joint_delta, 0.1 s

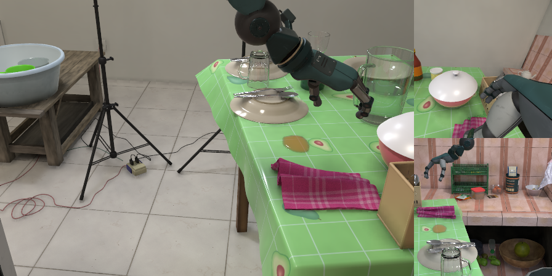R joints -6 78 78 -26 42, 739 107 993, 27 43 -86, 90 -44 7, 68, tips 15 5 124, 21 88 126, 4 89 125. Torso joints 950. Camera 573 -662 1331, -10 87 -48, 99 11 1

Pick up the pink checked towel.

R500497503500500501t500500500i500500499m500500500 T472
